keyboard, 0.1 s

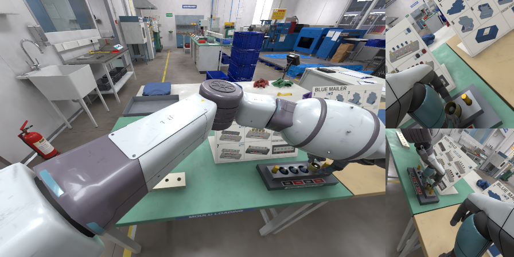R 802 341 231, -1 100 0, -69 -1 72, 45, tips 21 13 153, 21 103 155, 9 54 93. L 508 451 312, 1 100 1, 4 1 -100, 16, tips 22 -33 153, 23 -83 155, 9 -56 79. Base. Head 26 39. Camera 1374, 0 64 77, 100 0 0

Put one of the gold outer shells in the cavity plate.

L> q4 x15
